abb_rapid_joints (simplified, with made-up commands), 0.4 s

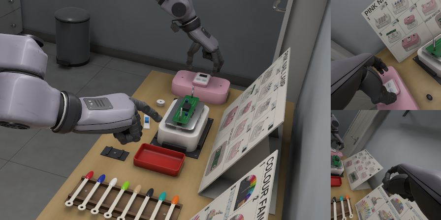R joints -34 23 127 66 -38 -53, 329 -200 292, 35 33 -88, 64 60 48, 0, tips 32 78 95, 26 110 122, 5 41 64, -11 37 59, -27 36 54. L joints -20 34 79 47 -26 -14, 318 509 108, -1 -1 -100, -100 -1 1, 63, tips 16 -8 124, 24 -85 125, 5 -86 125, -11 -41 66, -27 -38 59. Torso joints 700. Base. Camera 535 -800 759, -20 82 -53, 95 30 10
T_ROB_R: MoveAbsJ [-33.7,23.4,126.9,65.9,-37.8,-52.8], v10, fine, tool0;
T_ROB_R: g_MoveTo 0.0;
T_ROB_R: Set_thumb [32.5,77.8,94.8];
T_ROB_R: Set_index [26.4,110.1,121.8];
T_ROB_R: Set_middle [5.0,40.5,63.8];
T_ROB_R: Set_ring [-11.2,37.4,58.6];
T_ROB_R: Set_little [-26.8,36.0,54.3];
T_ROB_L: MoveAbsJ [-19.5,33.8,78.9,47.0,-25.6,-14.2], v10, fine, tool0;
T_ROB_L: g_MoveTo 62.7;
T_ROB_L: Set_thumb [15.5,-8.1,124.3];
T_ROB_L: Set_index [24.0,-85.3,125.3];
T_ROB_L: Set_middle [5.0,-86.3,125.0];
T_ROB_L: Set_ring [-11.4,-40.6,65.7];
T_ROB_L: Set_little [-27.1,-37.7,59.3];
Set_torso [699.7];
Set_base [0.0,0.0,0.0];

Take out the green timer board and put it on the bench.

T_ROB_R: MoveAbsJ [-33.6,23.4,126.9,65.8,-37.8,-52.8], v10, fine, tool0;
T_ROB_R: Set_thumb [32.4,78.6,94.7];
T_ROB_R: Set_index [26.7,110.2,121.7];
T_ROB_R: Set_middle [5.0,40.5,63.7];
T_ROB_R: Set_ring [-11.1,37.2,58.4];
T_ROB_R: Set_little [-26.7,36.0,54.2];
T_ROB_L: MoveAbsJ [-25.0,24.2,95.4,21.2,-33.2,3.8], v300, fine, tool0;
T_ROB_L: g_MoveTo 61.7;
T_ROB_L: Set_thumb [15.5,-7.6,124.3];
T_ROB_L: Set_index [24.2,-85.1,125.3];
T_ROB_L: Set_middle [5.0,-85.9,124.9];
T_ROB_L: Set_ring [-11.6,-40.8,65.1];
T_ROB_L: Set_little [-27.3,-37.8,59.2];
Set_base [0.0,-0.2,0.0];
